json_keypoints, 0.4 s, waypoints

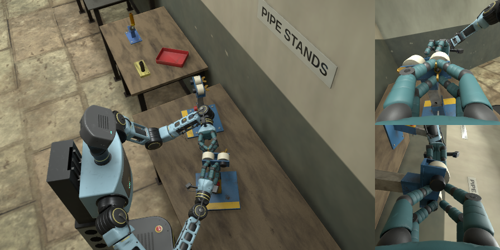R 487 1 1063, 44 89 7, -20 2 98, 20, tips 16 -17 133, 19 20 133, -19 11 131, -19 -7 129. L 483 93 1058, -11 -99 1, -98 10 -19, 0, tips 19 4 129, 19 -9 131, -19 -6 130, -19 8 130. Base. Camera 375 -831 2375, 2 64 -77, 99 -13 -8
{"right": {"points": [433.3, -105.7, 1054.8, 490.6, 1.0, 1043.4, 482.5, 1.9, 1083.0], "thumb": [15.9, -17.1, 132.8], "index": [18.6, 19.5, 132.9], "middle": [-18.6, 11.4, 131.1], "ring": [-18.6, -6.9, 128.6]}, "left": {"points": [495.7, 212.4, 1057.8, 473.0, 94.2, 1056.6, 492.5, 92.1, 1060.4], "thumb": [18.9, 4.2, 129.5], "index": [18.6, -8.7, 131.4], "middle": [-18.6, -5.8, 130.0], "ring": [-18.6, 7.8, 129.8]}, "base": [0.0, 0.0, 0.000]}

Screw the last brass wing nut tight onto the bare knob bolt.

{"right": {"points": [427.4, -104.6, 1053.9, 486.4, 2.2, 1032.6, 473.6, 3.6, 1092.8], "thumb": [18.4, -28.9, 130.9], "index": [18.6, 27.1, 131.1], "middle": [-18.6, 26.4, 131.2], "ring": [-18.6, -25.1, 130.9]}, "left": {"points": [495.5, 212.9, 1058.6, 474.0, 94.5, 1056.6, 493.7, 92.5, 1059.8], "thumb": [17.9, -21.8, 111.5], "index": [18.6, 33.1, 96.2], "middle": [-18.6, 30.2, 99.0], "ring": [-18.6, -31.0, 97.9]}, "base": [-0.4, 0.0, 0.001]}
